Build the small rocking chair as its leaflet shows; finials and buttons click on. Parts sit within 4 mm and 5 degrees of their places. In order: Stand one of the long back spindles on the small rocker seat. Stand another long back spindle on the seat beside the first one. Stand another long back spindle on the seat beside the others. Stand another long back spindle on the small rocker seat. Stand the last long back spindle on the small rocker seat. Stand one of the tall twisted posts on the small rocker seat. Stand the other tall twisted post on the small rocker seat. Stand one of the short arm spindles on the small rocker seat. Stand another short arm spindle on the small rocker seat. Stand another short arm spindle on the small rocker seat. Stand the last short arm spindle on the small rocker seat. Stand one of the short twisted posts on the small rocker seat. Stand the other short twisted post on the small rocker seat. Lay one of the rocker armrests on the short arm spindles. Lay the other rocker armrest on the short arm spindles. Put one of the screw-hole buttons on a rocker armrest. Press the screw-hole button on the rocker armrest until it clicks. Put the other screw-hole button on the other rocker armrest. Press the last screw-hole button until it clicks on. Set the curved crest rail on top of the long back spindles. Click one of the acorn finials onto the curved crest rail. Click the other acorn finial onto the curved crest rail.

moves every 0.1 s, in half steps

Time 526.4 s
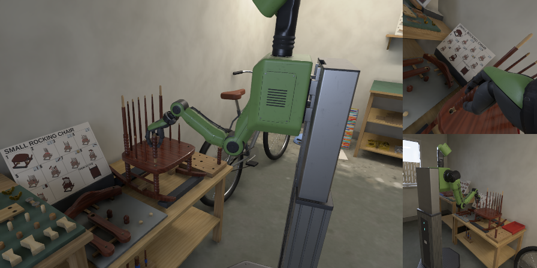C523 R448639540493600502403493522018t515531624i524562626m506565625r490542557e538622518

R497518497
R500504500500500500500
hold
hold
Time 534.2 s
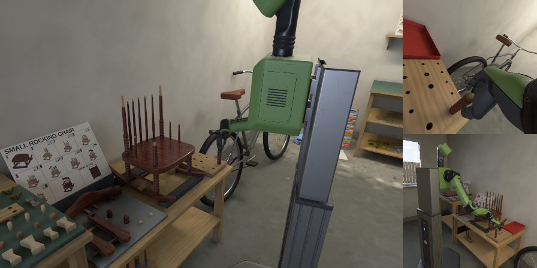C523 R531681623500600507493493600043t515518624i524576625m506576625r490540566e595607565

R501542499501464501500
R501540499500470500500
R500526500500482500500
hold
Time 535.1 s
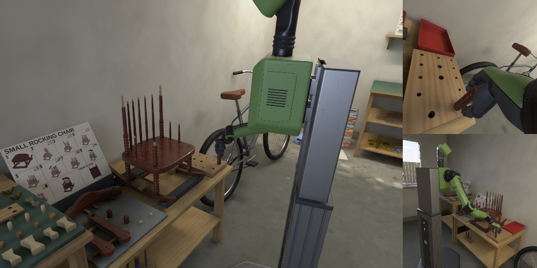C523 R531689623498600507472493596035t515521624i524572625m506572625r490540566e595608563

Rt500504500i500494500m500495500
Rt500504500i500494500m500495500
Rt500504500i500494500m500495500
Rt500504500i500494500m500495500
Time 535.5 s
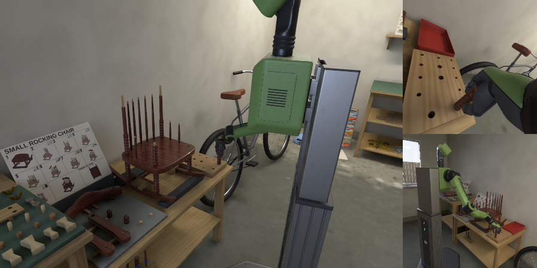C523 R531689623498600507472493596024t515526624i524564626m506566625r490540566e595608563

Rt500504500i500494500m500495500
Rt500504500i500494500m500495500
Rt501500500i499499500m500495500
Rt500502499i499497499m500499499
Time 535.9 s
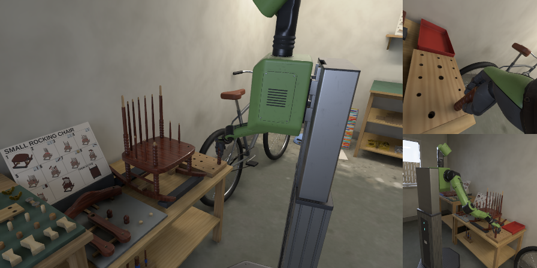C523 R531689623498600507472493596020t515526625i524561626m506561626r490540566e595608563

Rt501508498i499496498m500499498r500500499
R500496500500502500500t501510498i499495499m500498499r500500497
R499478499500514500500i499495499
R499460499500528500500m500497499r500500497
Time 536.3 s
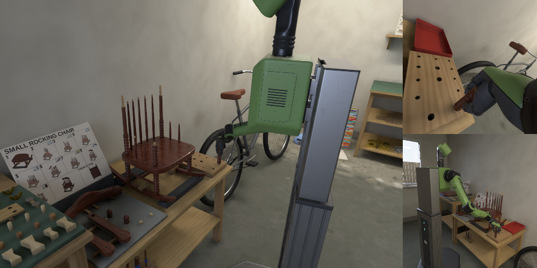C523 R531687623499600507476493597018t515528624i524561626m506562625r490540563e596608563

R499456499500534500500t500507498i499494498r500500497
R497458497500534500500
R488450492501534499500r500500497
R475440485501530499500
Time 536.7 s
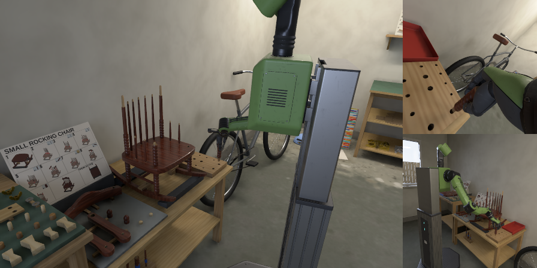C523 R529676622500600507504493600018t514527624i524560626m506561625r490540559e594606565

R457430474501518499500
R445424467r500501499
R438422465500498500500
R435422465500492500500
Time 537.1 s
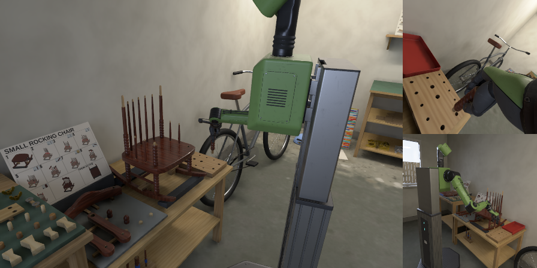C523 R518659616501600508508492599018t514527624i524560626m506561625r490541558e588607567

R433424464500484500500t502508499r499501499
R433426461500480500500
R433426461500476500500
R432428459500474500500
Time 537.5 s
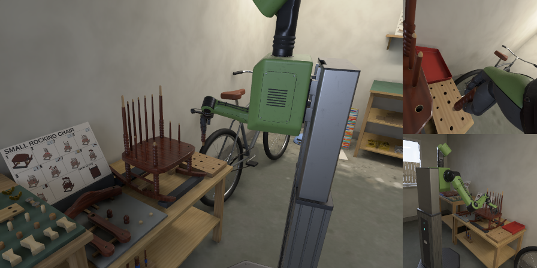C523 R505645609500600508495492600018t515527625i524560626m506561625r489542557e580609567

R429438456499470501500
R428450458499466501500
R433472461500464500500
R442496467500464500500
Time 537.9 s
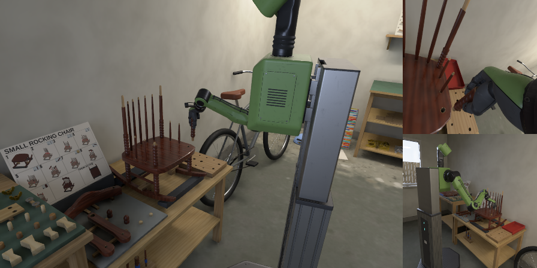C523 R489634599498600507468493594018t515527625i524560626m506561625r489542557e569612563

R460522477500472500500
R478534488500482500500
R489526494500490500500
hold
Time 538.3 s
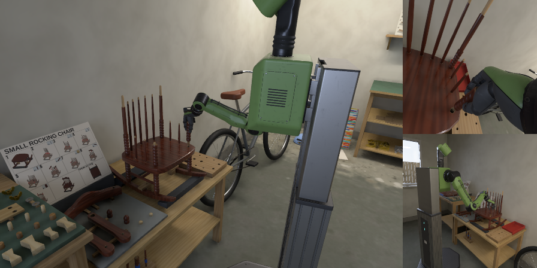C523 R484640597497600506456493590018t515527625i524560626m506561625r489542557e567615559

hold
hold
R503504497
R504506496500498500500
R503504497
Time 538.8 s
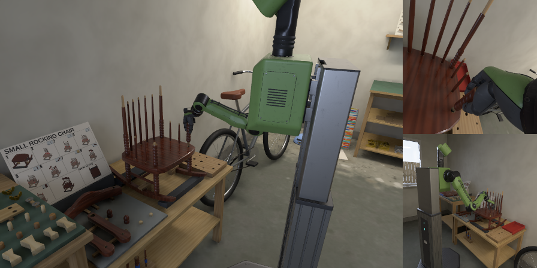C523 R485640597497600506456493589018t515527625i524560626m506561625r489542557e568615559

R501502499t500508498m500499500r500501500
hold
hold
R500502500
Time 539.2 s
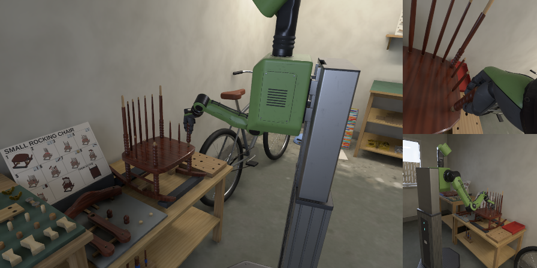C523 R485641596497600506456493589018t514528624i524561626m506562625r489543557e568615559

R500504500
R500510500
R500512500500498500500
R500508500
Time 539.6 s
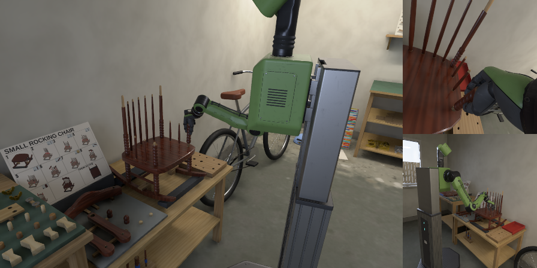C523 R485643597497600506455493589018t514528624i524561626m506562625r489543557e569615559

hold
hold
R494514500499498496500
R490526501497494491500
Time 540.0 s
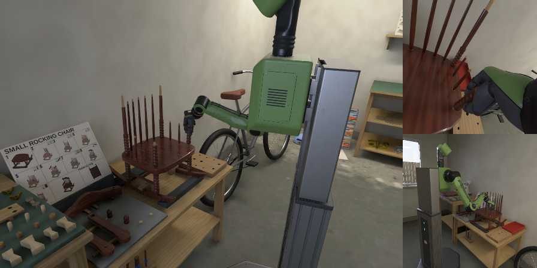C523 R485644597498600506454494589018t514528624i524561626m506562625r489543557e568616558

R491526503497494491500
R494518503497498494500t502508498m500497499
hold
hold
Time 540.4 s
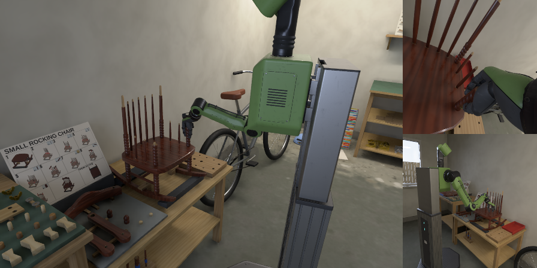C523 R484648597502600504452498588018t514528624i524560626m506562625r489543557e565616557

Rt502506499i499497499m500498499
Rt500502500i500499500m500499500
Rt500499500i500501500m500501500
Rt500498500i500502500m500503500
Rt500497500i500503500m500504500
Rt500496500i500504500m500505500
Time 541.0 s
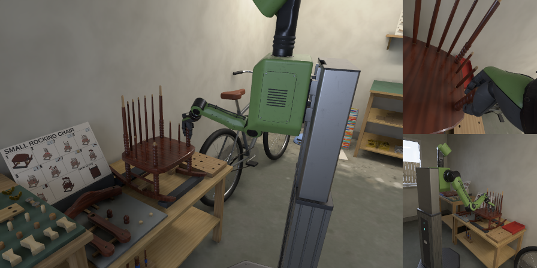C523 R484648597502600504452498588023t513525625i524563626m506564625r489543557e565616557

Rt501490500i500514500m500512500r500499504
R500500500t501493500r500499505
Rt501496500i500508500r500499505
Rr501499505
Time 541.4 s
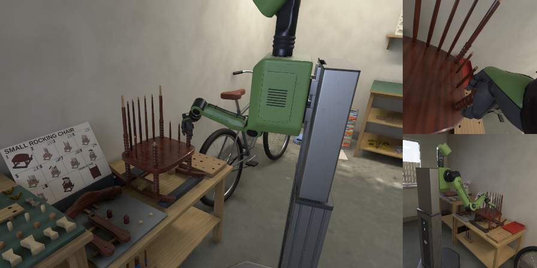C523 R484648597502600504452498588043t514518625i524576626m506576625r489542562e565616557

hold
hold
hold
hold
R500476500500504500500
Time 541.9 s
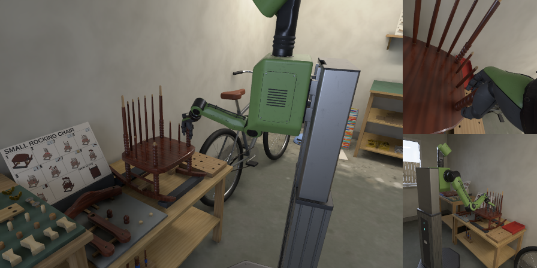C523 R484648597502600504452498588043t514517625i524576626m506576625r490541565e565616557

R500450500500508500500
R499432499500512500500
R499428499500512497500t500497500i500503500m500503500
R497422494503504497500t500493500i500507500m500507500
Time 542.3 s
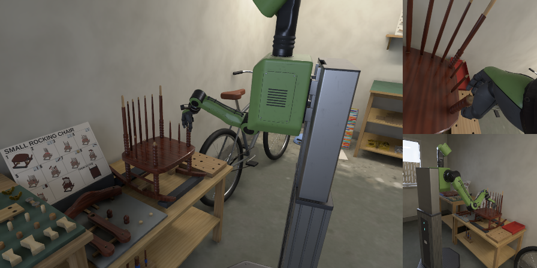C523 R483635597503600504459498591044t515517625i524576626m506577625r490541565e561614560

R495422488504494496500
R492438486504488496500
R492456486504486496500
R495478491503490497500
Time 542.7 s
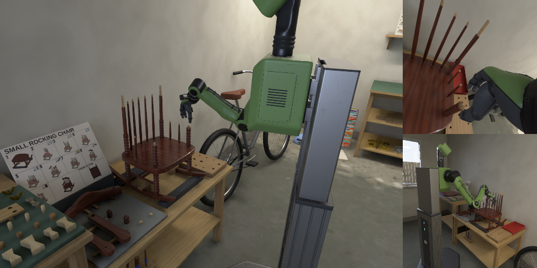C523 R482623595505600507454496589056t514511625i524582626m506583625r490541565e555612562

R497492497
hold
hold
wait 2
B501500504
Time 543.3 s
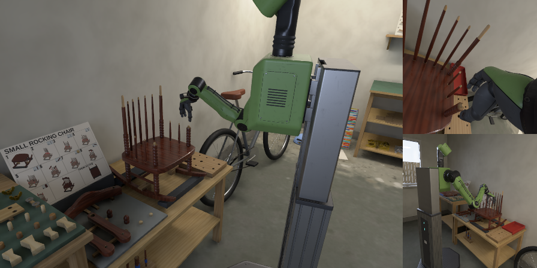C523 R482621594505600508451496587057t514511625i524582626m506583625r490541565e555612562

B502500512
B504500521
B506500529
B507500537
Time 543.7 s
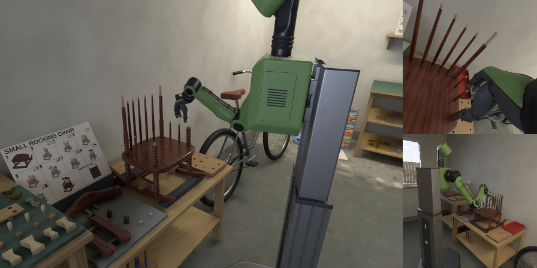C523 R474621589505600508446496584057t514511625i524582626m506583625r490541565e548612561

R497500500 B508500545
B510500552
B512501559
R498500497 B513501565
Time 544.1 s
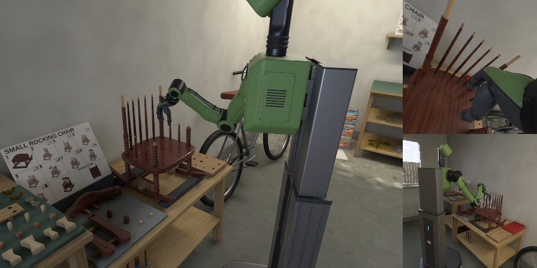C523 R452621574504600509434496575057t514511625i524582626m506583625r490541565e530612557

B514501570
B514501573
B515501577
B516501580
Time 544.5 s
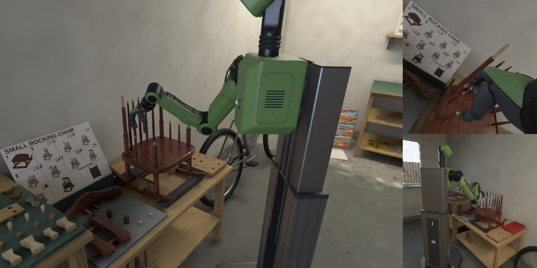C523 R429621550502600509421496562057t514511625i524582626m506583625r490541565e506612546

B516501583
B516501585
B517501585
B517501584
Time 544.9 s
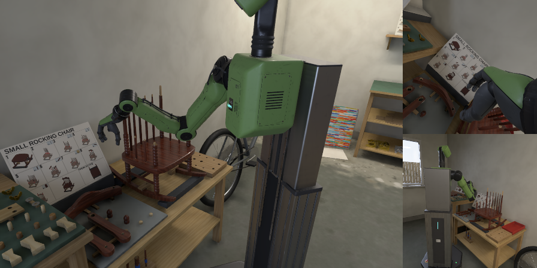C523 R404621508499600509407496538057t514511625i524582626m506583625r490541565e482612528

R500500498 B516501582
B515501580
B515501577
B515501573
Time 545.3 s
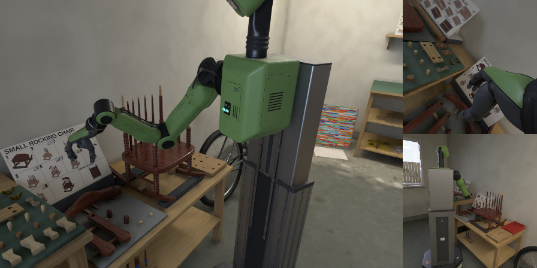C523 R393621467497600509401496515057t514511625i524582626m506583625r490541565e463612505

B514501568
B512501562
B511501556
B510501549
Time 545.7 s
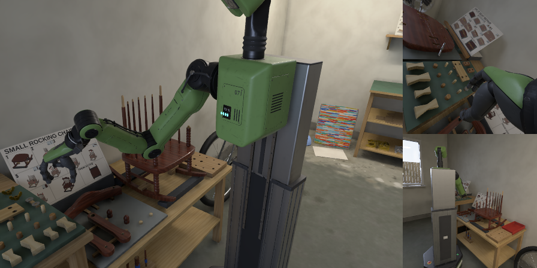C523 R391621437496600508400496498057t514511625i524582626m506583625r490541565e453612484

B508501541
R499500502 B506501533
B505501525
B504501517
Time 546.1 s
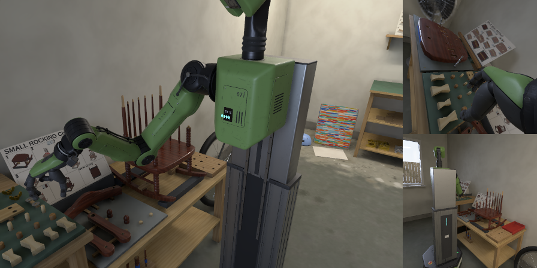C523 R392621417495600508401496486057t514511625i524582626m506583625r490541565e449612472

B502500508
R502500501 B496500500
B485501492
B471501484
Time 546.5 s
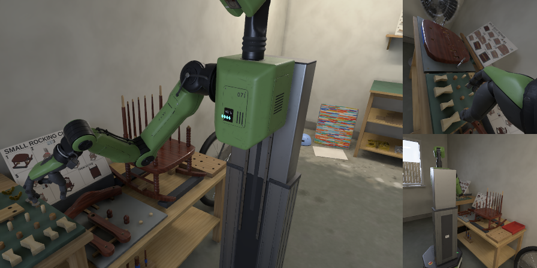C523 R393621416495600508401496485057t514511625i524582626m506583625r490541565e450612474

B458501479
R506494507 B448501474
B441502469
B439502467
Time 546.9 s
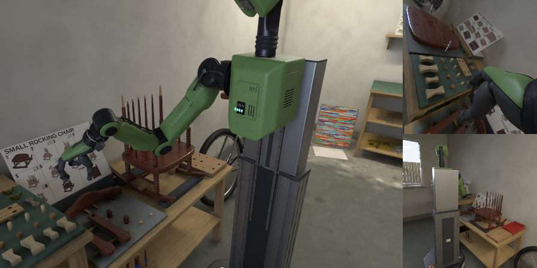C523 R405621445495600509400496493057t514511625i524582626m506583625r490541565e465612497

B440502468
R500500500 B445502471
B453501475
B465501483
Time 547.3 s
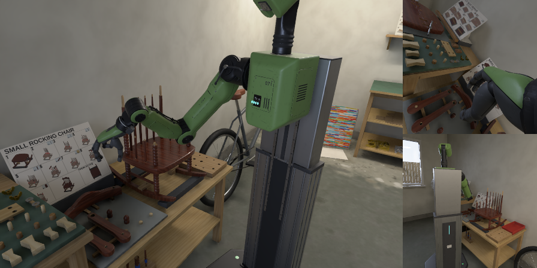C523 R420621477496600508400495502057t514511625i524582626m506583625r490541565e484612523

R495502494 B479501489
B492500496
hold
hold
